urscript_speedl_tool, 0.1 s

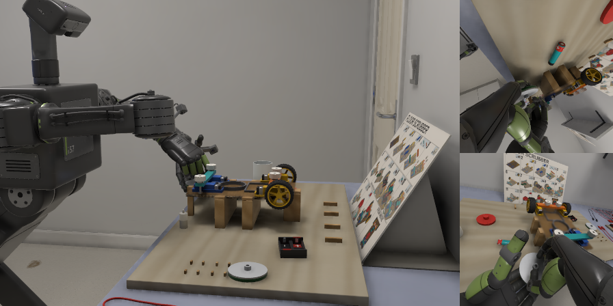R -85 319 1352, 25 94 25, 74 -2 -68, 14, tips 17 26 107, 18 66 108, 6 44 67, -10 41 59, -22 40 53. L -77 276 1363, 31 -41 -86, -6 -91 42, 96, tips 15 26 115, 21 -120 115, 4 -120 117, -12 -121 113, -29 -117 92. Base. Camera 1221, 0 18 98, 100 1 0

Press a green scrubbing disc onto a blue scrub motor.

speedl(in_tool([0.023, 0.004, -0.073, 0.00, 0.00, 0.00]), a=5) # right
rq_move(222) # right
set_thumb([0.000, 0.000, 0.000]) # right
set_index([0.000, 0.000, 0.000]) # right
set_middle([0.000, -0.001, 0.026]) # right
set_ring([0.000, -0.007, 0.025]) # right
set_little([0.006, -0.001, 0.016]) # right
speedl(in_tool([0.000, 0.000, 0.000, 0.00, 0.00, 0.00]), a=5) # left
rq_move(0) # left
set_thumb([0.000, 0.000, 0.000]) # left
set_index([0.000, 0.000, 0.000]) # left
set_middle([0.000, 0.000, 0.000]) # left
set_ring([0.000, 0.000, 0.000]) # left
set_little([0.000, 0.000, 0.000]) # left
set_base([0.000, 0.000, 0.00])
